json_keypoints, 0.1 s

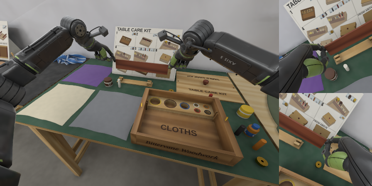R 618 -15 135, 0 16 -99, 100 -2 0, 0, tips 32 78 94, 29 109 121, 5 40 64, -10 38 59, -22 38 54. L 623 309 138, 0 -16 -99, -100 0 0, 0, tips 33 -78 95, 29 -110 122, 6 -40 64, -10 -38 59, -22 -38 54. Base. Camera 107 21 414, 76 17 -63, 22 -97 0
{"right": {"points": [618.3, -35.0, 253.4, 608.5, -15.2, 135.1, 628.5, -15.5, 135.0], "thumb": [32.4, 77.8, 94.4], "index": [28.9, 109.3, 121.4], "middle": [5.4, 40.2, 63.9], "ring": [-9.7, 38.1, 58.7], "little": [-22.1, 37.6, 54.5]}, "left": {"points": [622.3, 328.3, 256.3, 612.5, 309.1, 137.8, 632.5, 309.2, 137.8], "thumb": [32.8, -78.0, 94.5], "index": [28.9, -110.5, 121.5], "middle": [5.6, -39.8, 63.9], "ring": [-9.6, -37.8, 59.1], "little": [-22.0, -37.6, 54.5]}, "base": [0.0, 0.0, 0.000]}

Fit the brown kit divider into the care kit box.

{"right": {"points": [598.4, -57.9, 253.3, 588.1, -37.9, 135.0, 608.1, -38.0, 135.0], "thumb": [32.8, 78.7, 95.0], "index": [32.8, 110.3, 121.4], "middle": [5.3, 40.6, 63.7], "ring": [-9.7, 38.1, 58.6], "little": [-21.9, 37.7, 54.5]}, "left": {"points": [602.1, 302.5, 256.8, 592.1, 282.4, 138.5, 612.1, 282.1, 138.5], "thumb": [32.7, -78.4, 94.9], "index": [32.8, -111.5, 121.5], "middle": [5.6, -39.9, 63.8], "ring": [-9.6, -37.8, 59.0], "little": [-21.9, -37.7, 54.5]}, "base": [-0.2, 0.0, 0.000]}
